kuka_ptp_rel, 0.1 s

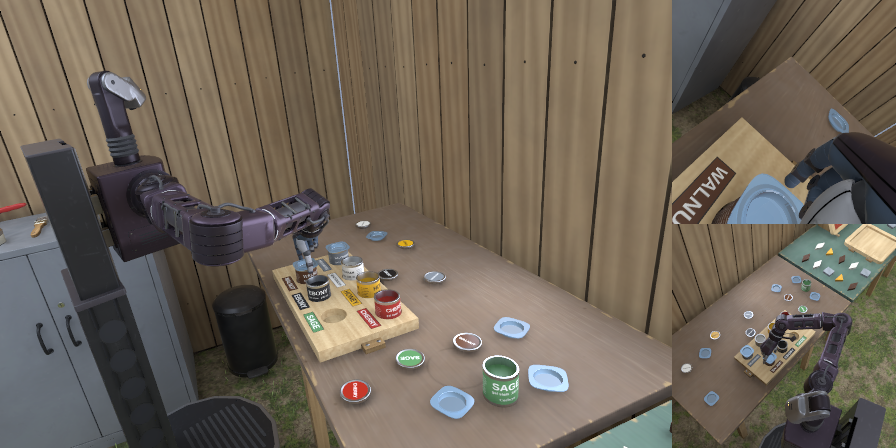R joints 98 95 -107 119 117 -61 -60, 333 -296 891, 0 0 -100, 28 96 0, 47, tips 13 -1 104, 12 80 105, 5 37 62, -8 34 55, -18 33 49. Torso joints 603. Base. Camera -158 -1182 1374, 52 77 -36, 79 -59 -12

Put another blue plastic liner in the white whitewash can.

PTP_REL {A1 0.45, A2 0.08, A3 0.83, A4 0.20, A5 0.22, A6 -0.95, A7 0.73}
GRIP(46.4)
